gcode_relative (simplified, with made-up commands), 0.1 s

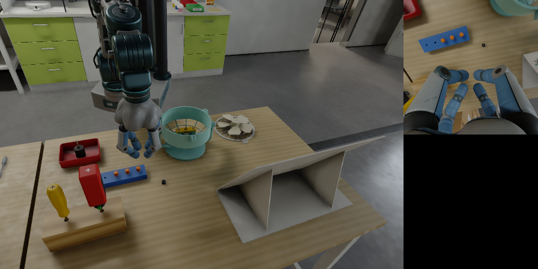R 560 235 203, 0 0 -100, 57 82 0, 20, tips 0 -18 157, 20 0 157, 0 21 157, -22 0 157. Base. Camera 1036 395 654, -78 -1 -62, -7 99 8

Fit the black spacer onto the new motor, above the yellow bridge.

G91 G1 X-11.2 Y8.6 Z-17.4 A-0.1 B-0.2 C3.4 S19.8
